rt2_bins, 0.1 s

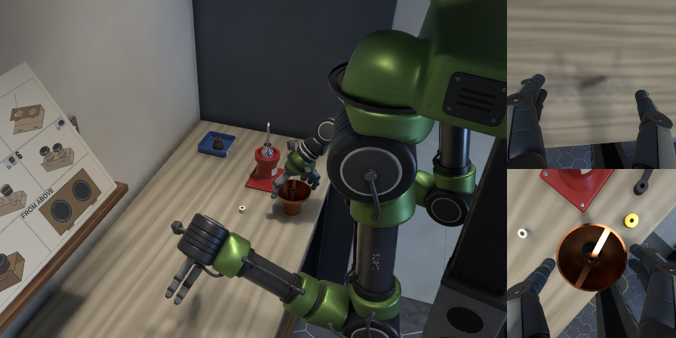R 404 -210 85, 20 -15 -97, -56 -83 1, 109, tips 0 -63 145, 12 63 147, -12 63 147. L 419 243 150, 38 3 -93, 9 -100 1, 126, tips 0 75 145, 12 -74 147, -12 -74 147. Base. Camera -71 783 976, 42 -68 -60, -85 -53 1

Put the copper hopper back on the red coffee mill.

0 128 128 128 128 128 128 54 128 129 128 128 127 128 128 127 128 128 128 128 128 128 128 0 128 128 128 128 128 128 128 128 128 128 128 128
